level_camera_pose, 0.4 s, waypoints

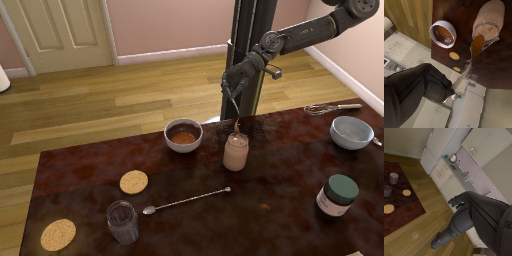R -249 18 807, 0 100 0, -80 0 -61, 81, tips 13 -10 103, 18 89 104, 3 90 105, -11 90 102, -24 88 86. L 116 453 605, -34 7 -94, 72 -62 -31, 0, tips 13 -35 103, 18 -43 106, 4 -42 105, -11 -39 102, -23 -40 92. Camera 743, 0 69 72, 100 -1 0
R438504452500600500420500439081t500500500i500500500m500500500r500500500l500500500 L529613401466507406572438469000t500500500i500500500m500500500r500500500l500500500

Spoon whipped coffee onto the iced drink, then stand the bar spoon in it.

L512617410449514415533412466000t499469481i497529481m500508496r501505497
